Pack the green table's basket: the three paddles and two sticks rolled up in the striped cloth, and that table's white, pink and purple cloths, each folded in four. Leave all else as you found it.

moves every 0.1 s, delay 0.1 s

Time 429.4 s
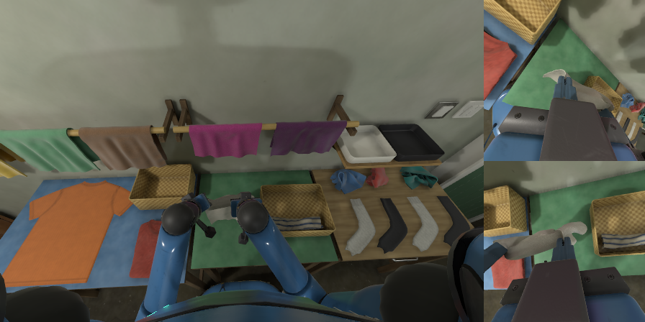C552 R499657325490581558599507508002e551654243 L463657325506580559585465540002e439653227 E497552

hold
R501502510501502498500 L497503508
R500503519 L497504517499499502500
R499503525500502497500 L497504523499498503500
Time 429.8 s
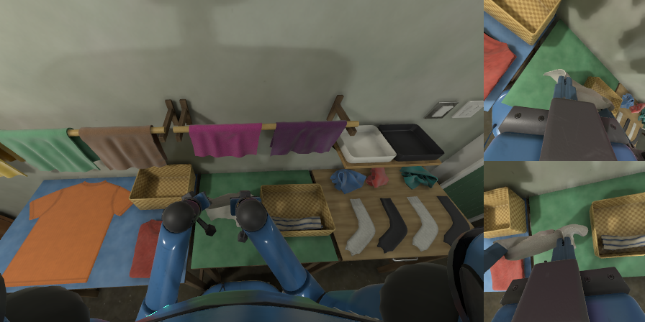C552 R499658328491581559600506508002e550654244 L463657328505581559585465540002e440653228 E497552

R498504529500503497500 L497505526499498503500
R498505529 L497506527500499503500
R499506527501501499500 L497507526
R499508525500501499500 L497509524499499501500
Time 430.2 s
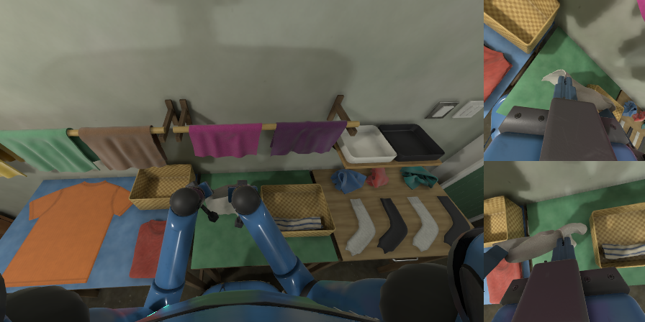C552 R498659338494581558600503505002e544653250 L462659337502581559585468542002e443654237 E497552

R500511525 L498512524498500501500
R500515525498501499500 L498515525497500501500
R500518524497500499500 L498518524497500500500
R500519520497500500500 L498520518496500500500
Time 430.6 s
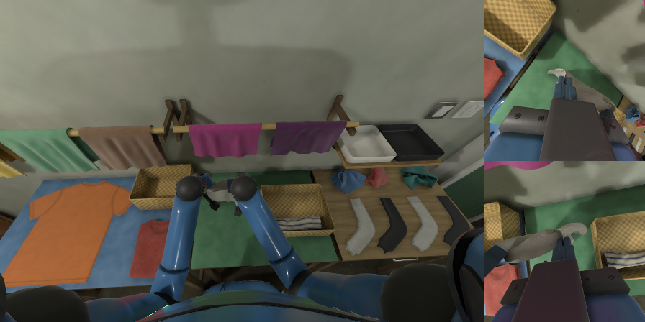C552 R497665350496582557600502505002e541652257 L462665350501583556585470543002e445653247 E497552

R500520513496500500500 L498520511496500501500
R501519503495501500500 L498519503496500501500
R501518495495501500500 L499519495495500500500
R502518489495500499500 L500519488494500500500
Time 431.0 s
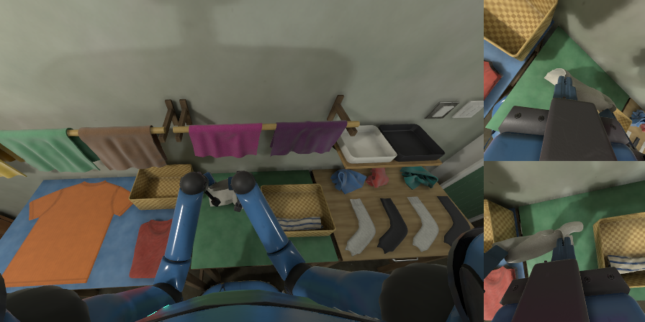C552 R497674354495586551600503505002e540651260 L462674353501586551585472544002e446653251 E497552

R502519485494500499500 L500520484493500500500
R502520483493501499500 L500520482493500500500
R502521482493501499500 L500520482493500500500
R502521482493500500500 L500521481493500500500
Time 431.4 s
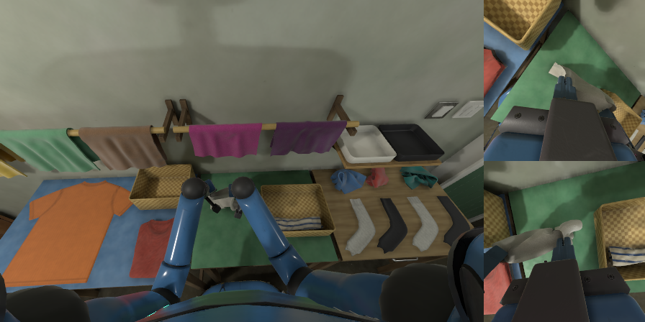C552 R497682347496590543600502505002e541652258 L462682347502590543585476547002e445653248 E497552

R502520481493500500500 L500521480492500500500
R502520480493501499500 L500521479492500501500
R502522479492501499500 L500521478492500501500
R502522478492500499500 L500521477492500500500
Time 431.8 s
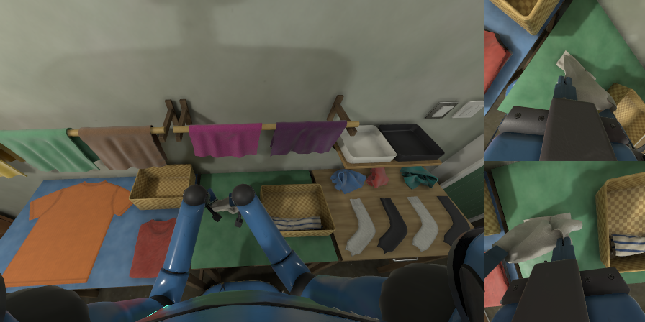C552 R498689340496594535600502504002e543653254 L462690339502594534585481549002e444654243 E497552

R502520478493500500500 L500522477492500500500
R502520478493500500500 L500521477493500500500
R502520478493500499500 L500519478493500500500
R502518479494501499500 L500518478494500500500
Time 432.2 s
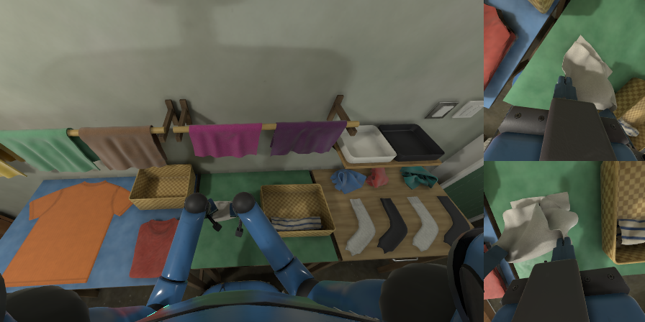C552 R498699329496597523600503505002e545653251 L463699328502597523585486551002e443654238 E497552

R502517479494501500500 L500517479494500500500
R502516480495500500500 L500517479494500501500
R502516480495500499500 L499516479495500501500
R501516480495500499500 L499515479495500500500
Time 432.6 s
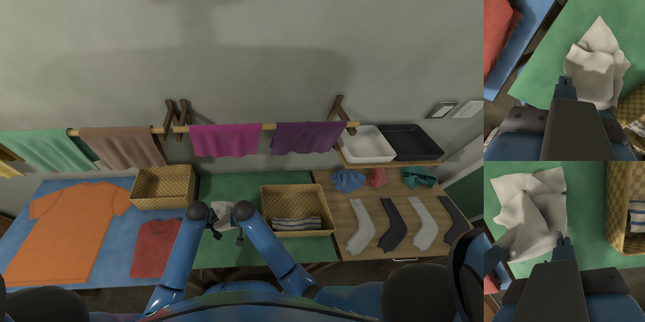C552 R498706320497599516600503504002e548654247 L463707319502599515585490552002e442654234 E497552

R501515480495500499500 L499515480495500500500
R501515480496501500500 L499516480495500501500
R501516480496501500500 L499516479495500500500
R499518479495500499500 L496518477495500500500
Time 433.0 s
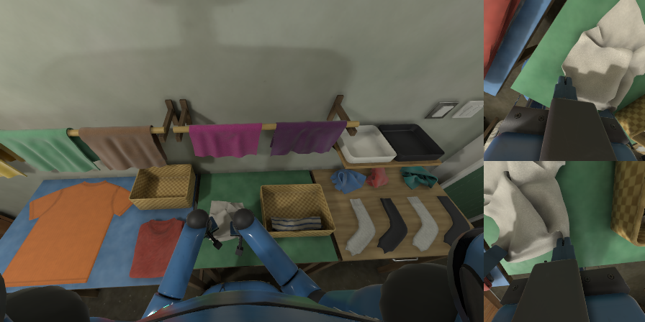C552 R498713311497599510600503504002e550654244 L463713311502600508585493552002e441653229 E497552

R496520477494500499500 L494520476494500500500
R494518479495500499500 L492518479495500500500
R494515483496501500500 L492515482496500501500
R496509490497501500500 L494509489497500501500
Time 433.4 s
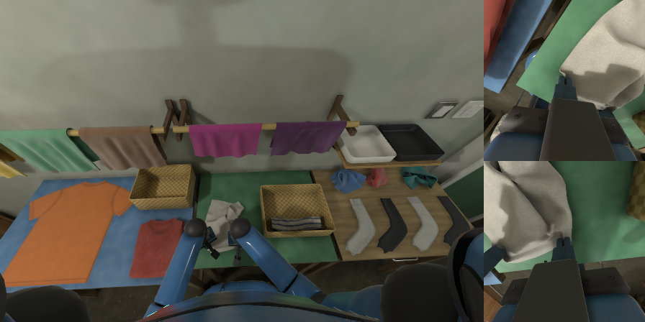C552 R496720302498600502600502504002e551654243 L460720302503600502585496553002e440652224 E497552

hold
R501501500
hold
hold
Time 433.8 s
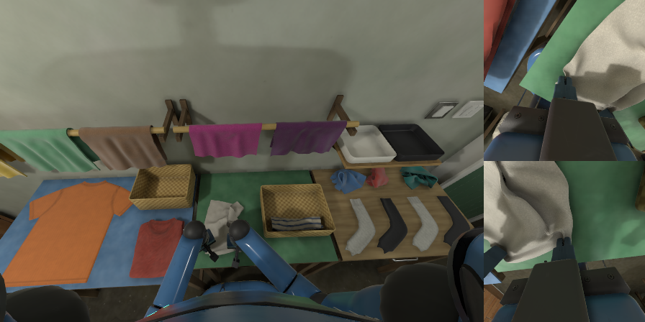C552 R495722301497600501600503503002e551654243 L460722300503600500585497553002e439652223 E497552

L499501499
R501502500500500499500 L499502499
R501505499499500497500 L499505499500501503500
R502505500499500497510 L499505499500501504510
R503503500500500498505 L498503498499500502505
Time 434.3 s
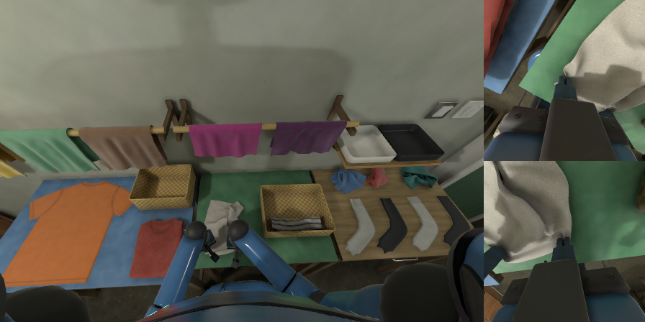C552 R495723300499600500600501504002e551654243 L460723300501600500585499552002e439652223 E497552

R505502500500500499514 L497502498499500501513
R506501500 L496501497
R507501500500500499523 L495501497499500501523
R505501500 L496500498
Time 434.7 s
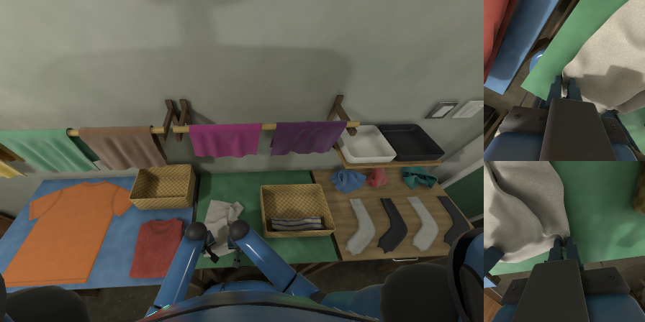C552 R497723300500600500600500504009e551654243 L458723299500600500585500553022e439652223 E497552

R505500500500501500521 L496500499500500500507
R504500500 L496500499
R502500500 L498500499
hold
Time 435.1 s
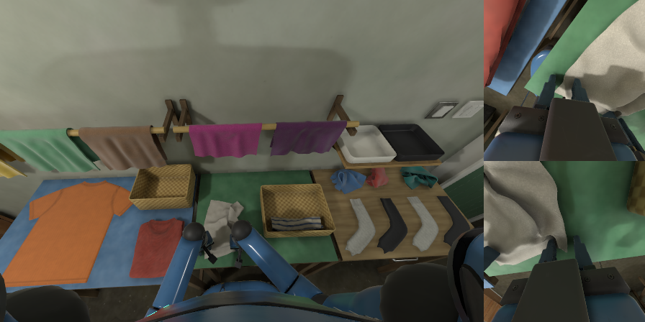C552 R499723300500600500600500503036e552654242 L457723299500600499585501553034e439652222 E497552

L500500500
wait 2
R501491501501499500500 L499491501501502500500
R503482502502499500500 L499481502503504500500
R504478502503500500500 L499477503504505500500
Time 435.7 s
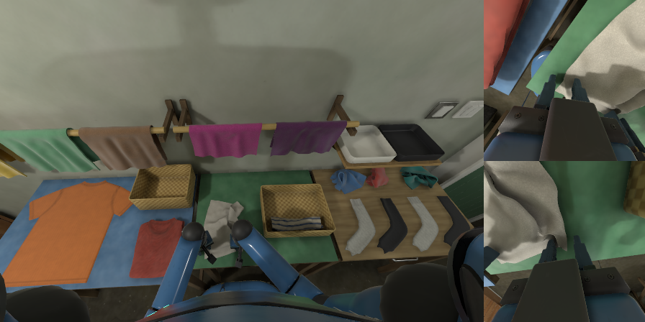C552 R499721301500600501600500504036e552654241 L457721299500600501586500551034e439652221 E497552

R504478503504500500500 L499477504504506500500
R503480507504500501500 L500480510504508501500
R504483513504500500497 L500484517504509501497
R505485520504500500500 L500485526504510501500
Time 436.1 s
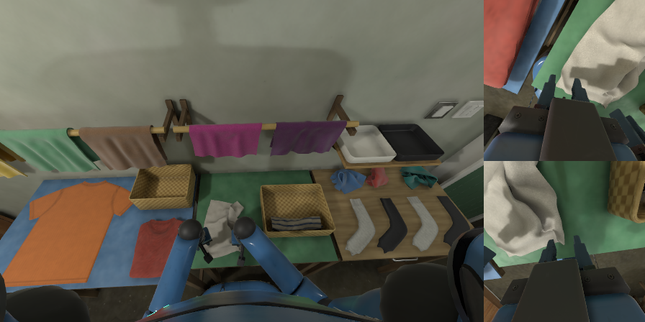C552 R501711304499600507600500504036e554654240 L456711303500600507591497541034e439652220 E497552

R506486525504500500500 L501486533504511501500
R506488529504500500500 L502487539504512502500
R505490531504500500497 L502489541504512502500
R503492531504500500500 L502492540504512502500
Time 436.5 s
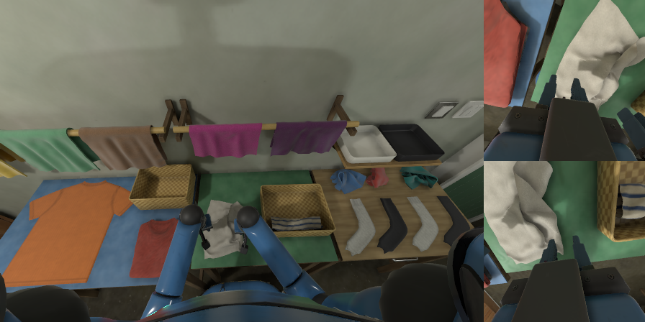C552 R504705315499599513600500504030e551654242 L457705318499599514597497524031e441653230 E497552

R502494530504500500500 L502495539503512502500
R500497529504500500500 L502499538502511502500
R499499530504500500500 L503502537502511502497
R498500530504500500500 L504505537502511502500
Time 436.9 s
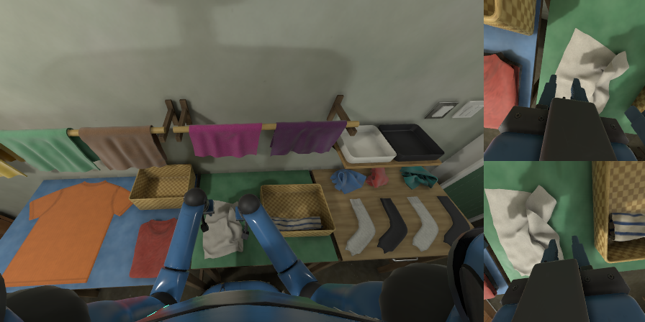C552 R504704327499598518600500504030e547653249 L458704333499599517600499509031e444654245 E497552

R498500529504500500497 L505507536502510502500
R499499524503500500497 L505506530502509502500
R500499519502500500500 L504504522502507502500
R500500510501500500497 L502502511
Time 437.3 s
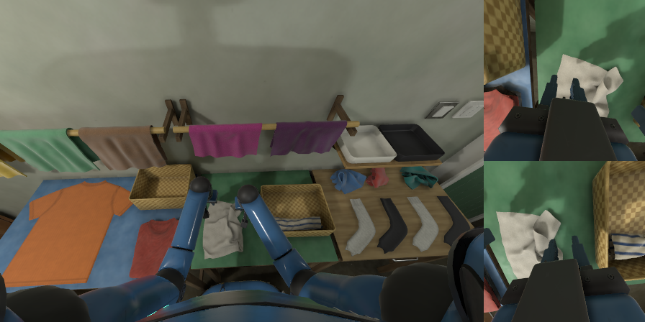C552 R504704340499597523600500504030e543652256 L460707349499598520600503491028e447652258 E497552

hold
hold
hold
hold
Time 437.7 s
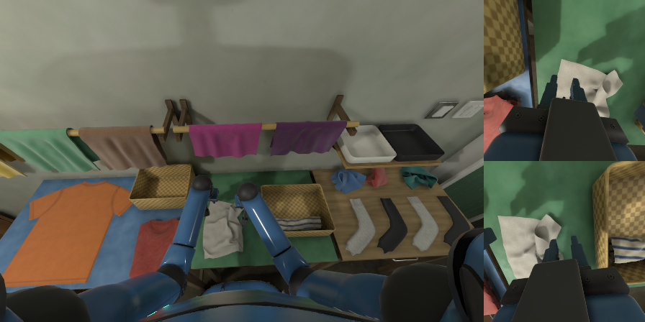C552 R504704342499597524600500504027e543652258 L461707351499598521599503490028e447651261 E497552

hold
R498501503500496500500 L500501502499501500500
R495503505499491500500 L500502503498502500500
R494504507498488499500 L501503504498503499500
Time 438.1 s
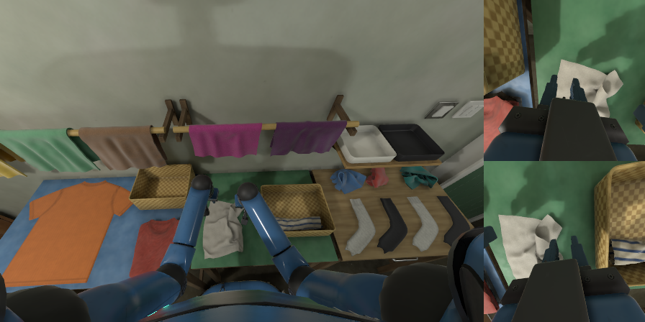C552 R503704343498597523600500509027e542652258 L461708352499598520599503489028e447651261 E497552

R494505508498487499497 L501505504498503499500
R493505509498486500500 L501505505498502499500
R492506510498484500500 L501505505498502499500
R492506510498484500500 L501505504497503500500
